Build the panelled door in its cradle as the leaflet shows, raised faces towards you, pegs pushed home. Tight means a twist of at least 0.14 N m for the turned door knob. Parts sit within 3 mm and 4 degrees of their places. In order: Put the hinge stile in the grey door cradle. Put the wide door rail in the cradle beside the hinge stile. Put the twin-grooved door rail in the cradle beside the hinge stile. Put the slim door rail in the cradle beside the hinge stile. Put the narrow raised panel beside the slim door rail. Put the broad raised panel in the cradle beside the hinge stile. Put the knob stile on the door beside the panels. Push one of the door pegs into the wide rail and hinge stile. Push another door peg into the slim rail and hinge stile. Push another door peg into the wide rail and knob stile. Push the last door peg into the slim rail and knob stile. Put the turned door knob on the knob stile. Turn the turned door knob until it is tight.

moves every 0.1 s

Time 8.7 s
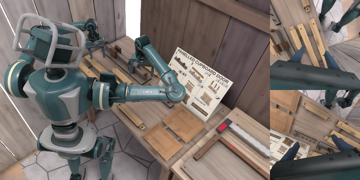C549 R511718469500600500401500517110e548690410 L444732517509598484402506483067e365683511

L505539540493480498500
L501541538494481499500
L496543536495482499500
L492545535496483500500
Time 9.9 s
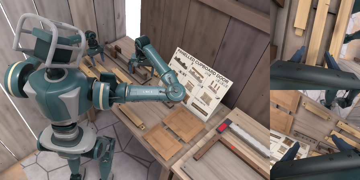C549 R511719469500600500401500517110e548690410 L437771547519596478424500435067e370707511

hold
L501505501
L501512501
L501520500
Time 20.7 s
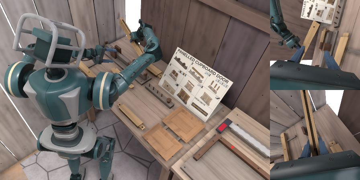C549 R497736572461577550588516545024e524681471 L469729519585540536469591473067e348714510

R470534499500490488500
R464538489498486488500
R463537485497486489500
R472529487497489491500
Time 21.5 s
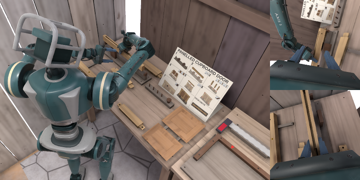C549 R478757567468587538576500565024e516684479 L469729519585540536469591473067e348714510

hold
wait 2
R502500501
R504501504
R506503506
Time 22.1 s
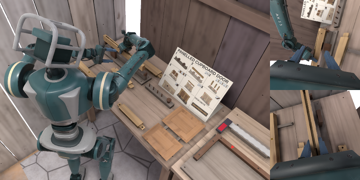C549 R479757568468587538576500565024e516684479 L469729519585540536469591473067e348714510

R507505507
R506505505
R503503502
hold
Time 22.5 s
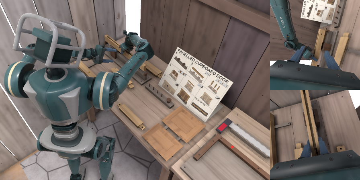C549 R481759570468587538576500565024e515687480 L469729520585540536469591473067e348714510

R500500500
hold
hold
hold
R500500499
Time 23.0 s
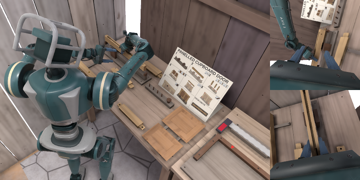C549 R481760570468587538576500565024e515687480 L469729519585540536469591473067e348714510

R500502499
R500504500
R500504500
R500503500
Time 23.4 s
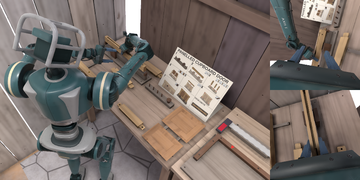C549 R481762570468587538576500565024e515688481 L469729520585540536469591473067e348714510

R500503499
R500503500
R500503500
R500503500
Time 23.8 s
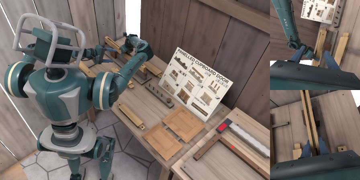C549 R481763570468587538576500565024e514689481 L469729519585540536469591473067e348714510

R500503499
R500503499
R500503500
R500504500
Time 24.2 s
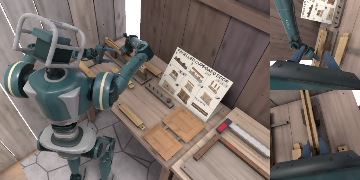C549 R481765570468587538576500565024e514690481 L469729519585540536469591473067e348714510

R500504500
R500503500
R500503500
R500503499
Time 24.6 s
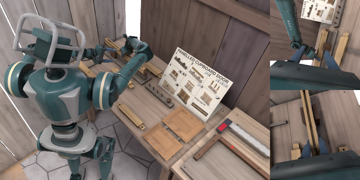C549 R481767570468587538576500565024e514692481 L469729519585540536469591473067e348714510

R500503499
R500503499
R500504500
R500504500
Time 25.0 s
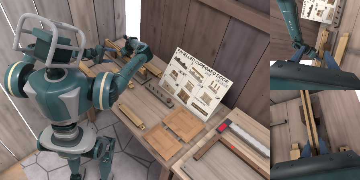C549 R481769570468587538576500565024e514693481 L469729519585540536469591473067e348714510

R500503500
R500502499
R500503499
R500504499
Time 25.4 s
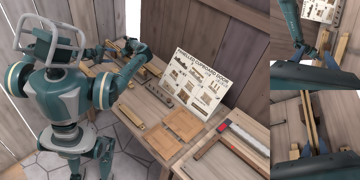C549 R481770570468587538576500565024e514694482 L469729519585540536469591473067e348714510

R500504499
R500505499
R500507499
R500509499499500500500
R500510499
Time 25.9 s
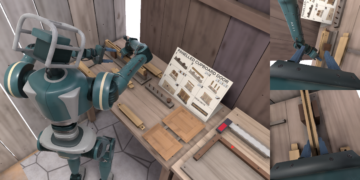C549 R481770570468587538576500565024e513694482 L469729519585540536469591473067e348714510

hold
hold
R500500501500500500500
hold
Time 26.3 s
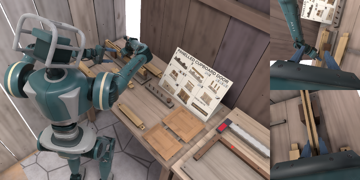C549 R481770570467587537576501565024e514694482 L469729519585540536469591473067e348714510

hold
hold
R500499500
hold
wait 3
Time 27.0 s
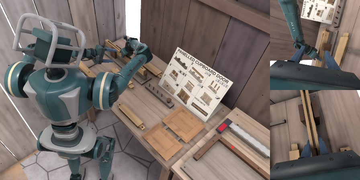C549 R481770570467587537576501565024e514694482 L469729519585540536469591473067e348714510

R500500500500500500525
hold
hold
hold
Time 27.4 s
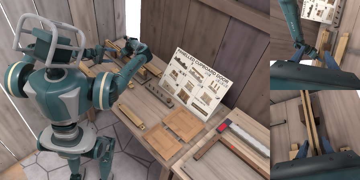C549 R481770570467587538576501565049e513694482 L469729519585540536469591473067e348714510

hold
hold
R500501499
R500501498500500499500
R498494497
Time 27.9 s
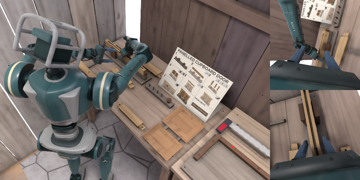C549 R481770570468587537576500565049e514694482 L469729519585540536469591473067e348714510

R494481495
R490471492
R488468489500500499500
R487472489
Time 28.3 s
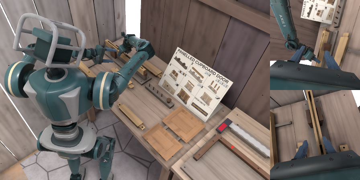C549 R477759566469587538576499565049e516686479 L469729520585540536469591472067e348714510

R482477487e504484494
R489488491e505495495
Re502499498
hold
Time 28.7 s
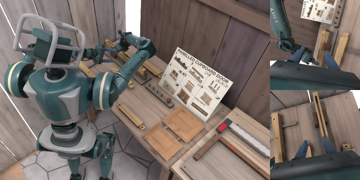C549 R473754563469587538576499565049e517681477 L469729519585540536469591473067e348714510

R499499500
hold
R500500500 B500500504
B500500516
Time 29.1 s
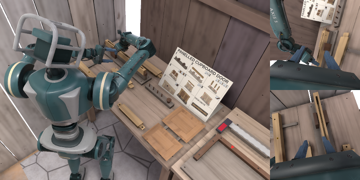C549 R472754564469587537576499565049e517681478 L468729520584540536469591472067e348714510

L500500500 B500500533
B500500548
B501499560
B501499567
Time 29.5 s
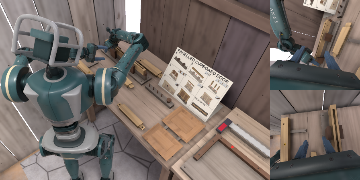C549 R449754571464587532565499576049e508681491 L452729527578540549474591468067e336714501

B500499569
B500500566
B500500558
B501500545
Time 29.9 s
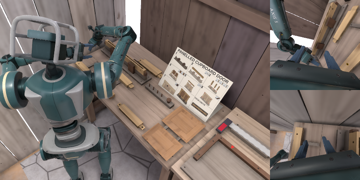C549 R419754575459587525550499587049e491681508 L430729532568540562480591464067e321714484

B500499529
B500500513
hold
hold
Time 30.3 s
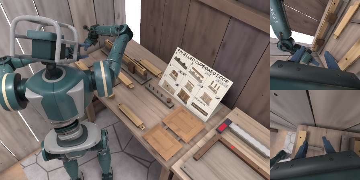C549 R414754575458587524547499588049e486681512 L426729533565540564481591463067e317714479

hold
hold
hold
R500502500 L500502500
R500509500e500509500 L500509500e500509500
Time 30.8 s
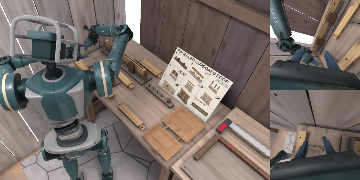C549 R414755575457587524547499588049e486681512 L426729533565540564481591463067e317714480

R500518500e500518500 L500518500e500518500
R500524500e500523500 L500524500e500523500
R500525500e500523500 L500524500e500524499
R500523500e500522500 L500523500e500523499
